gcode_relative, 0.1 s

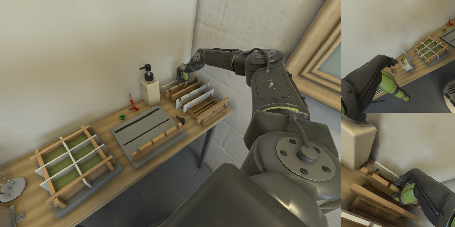R 571 -564 824, 1 1 -100, 100 -5 1, 10, tips 15 31 125, 24 56 126, 7 56 126, -10 40 66, -21 39 60. L 250 259 1176, 0 0 -100, -100 0 0, 96, tips 15 12 123, 21 -106 124, 4 -106 125, -13 -107 122, -28 -104 102. Base. Head -41 47. Camera 81 -53 1339, 51 -45 -73, -66 -75 0

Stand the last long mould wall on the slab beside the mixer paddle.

T1 G91 G1 X0.0 Y0.0 Z0.0 A0.0 B0.0 C0.0 S0.0
T1 M100 (thumb) 0.0 4.5 -1.4
T1 M100 (index) -1.3 -2.1 0.1
T1 M100 (middle) 0.0 -1.4 -0.2
T1 M100 (ring) 0.0 0.0 -1.0
T1 M100 (little) 0.0 0.0 -2.0
